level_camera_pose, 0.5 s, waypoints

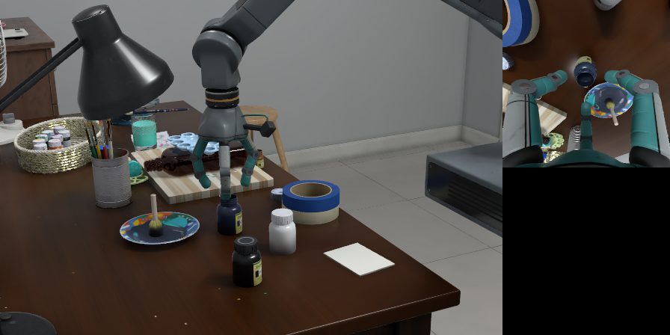R -60 449 1225, 0 100 0, -84 0 -54, 65, tips 0 -41 147, 35 20 146, -35 20 146. Camera 544, -1 32 95, 100 3 0
R485612556500600500416500446065t500500500i500500500m500500500

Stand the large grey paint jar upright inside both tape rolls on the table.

R486619556500600500416500446047t500510500i493496500m508496500
